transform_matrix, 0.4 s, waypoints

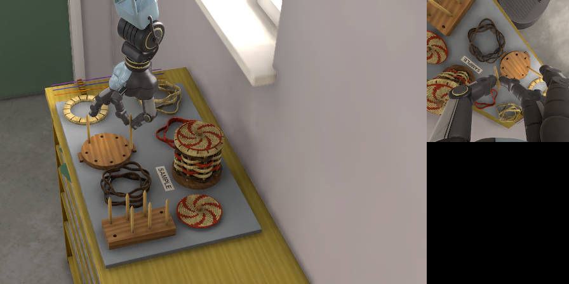R 616 57 196, -7 8 -99, -58 81 10, 1, tips 0 -13 175, 30 94 176, 0 11 177, -30 94 176. Base. Camera 119 -1235 1315, 38 66 -65, 89 -45 7
matrix: -0.811 -0.580 -0.070 0.616 -0.584 0.808 0.078 0.057 0.011 0.104 -0.994 0.196; gripper: 0.001; thumb: 0.000 -0.013 0.175; index: 0.030 0.094 0.176; middle: 0.000 0.011 0.177; ring: -0.030 0.094 0.176
base: 0.000 0.000 0.000

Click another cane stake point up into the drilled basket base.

matrix: -0.811 -0.581 -0.069 0.615 -0.585 0.807 0.080 0.105 0.009 0.106 -0.994 0.148; gripper: 0.000; thumb: 0.000 0.006 0.165; middle: 0.000 -0.020 0.160
